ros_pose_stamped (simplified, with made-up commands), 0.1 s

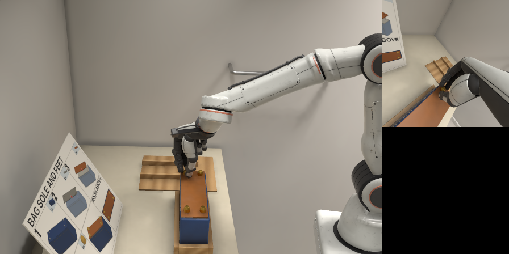R 598 -84 140, -1 -1 -100, 54 -84 0, 13, tips 21 49 176, 33 82 178, 8 85 178, -14 57 87, -30 57 78. Base. Camera 431 1059 862, 12 -89 -45, -99 -16 4
pose: {position: {x: 0.5979, y: -0.0844, z: 0.1405}, orientation: {x: 0.959, y: 0.284, z: -0.004, w: 0.003}}
gripper: {position: 0.0132}
thumb: {thumb_x: 0.0211, thumb_y: 0.0489, thumb_z: 0.1761}
index: {index_x: 0.0335, index_y: 0.0824, index_z: 0.1777}
middle: {middle_x: 0.0085, middle_y: 0.0846, middle_z: 0.1780}
ring: {ring_x: -0.0136, ring_y: 0.0573, ring_z: 0.0866}
little: {little_x: -0.0304, little_y: 0.0572, little_z: 0.0777}
base: {forward: 0.0000, left: 0.0000, turn_left: 0.000}

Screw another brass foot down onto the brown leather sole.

pose: {position: {x: 0.5971, y: -0.0853, z: 0.1419}, orientation: {x: 0.901, y: 0.434, z: 0.001, w: 0.002}}
gripper: {position: 0.0056}
thumb: {thumb_x: 0.0217, thumb_y: 0.0525, thumb_z: 0.1762}
index: {index_x: 0.0334, index_y: 0.0795, index_z: 0.1776}
middle: {middle_x: 0.0085, middle_y: 0.0795, middle_z: 0.1779}
ring: {ring_x: -0.0144, ring_y: 0.0576, ring_z: 0.0939}
little: {little_x: -0.0304, little_y: 0.0558, little_z: 0.0842}
base: {forward: -0.0002, left: 0.0000, turn_left: 0.000}
